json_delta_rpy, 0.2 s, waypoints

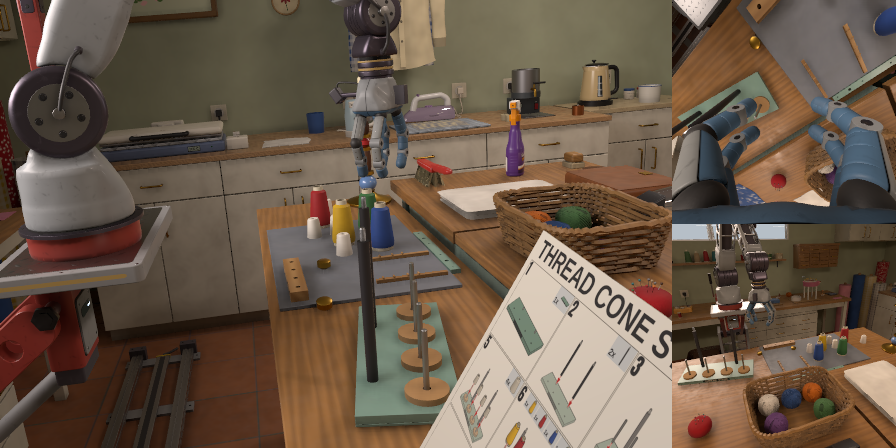R 698 109 256, 1 -1 -100, 59 81 0, 60, tips 19 -38 147, 18 38 147, -18 38 147, -18 -39 146. Base. Camera 487 -947 458, 11 96 -27, 99 -14 -8

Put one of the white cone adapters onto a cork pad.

{"arm": {"position": {"x": -9.4, "y": 66.2, "z": -18.6}, "rotation": {"roll": 0.0, "pitch": 0.0, "yaw": 19.8}, "thumb": {"thumb_x": 0.0, "thumb_y": -0.6, "thumb_z": 0.0}, "index": {"index_x": 0.0, "index_y": 0.4, "index_z": 0.0}, "middle": {"middle_x": 0.0, "middle_y": -0.3, "middle_z": 0.0}, "ring": {"ring_x": 0.0, "ring_y": 0.1, "ring_z": 0.0}}}
